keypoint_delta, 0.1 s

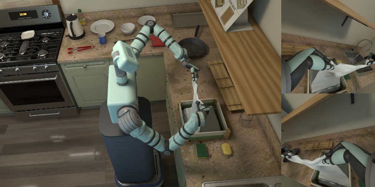R 291 1154 880, -19 43 88, 95 30 6, 0, tips 13 35 106, 18 42 105, 4 39 106. L 279 1154 1095, -9 44 -89, -96 -29 -5, 0, tips 14 -36 106, 18 -44 106, 4 -38 106. Base. Camera 2421, -5 76 65, 100 7 0

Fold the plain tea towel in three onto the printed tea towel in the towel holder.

R516515499500501501500501501t503528487i498481491m500491495 L515515501502501500502501500t502471486i498520491m500508495 B500500500
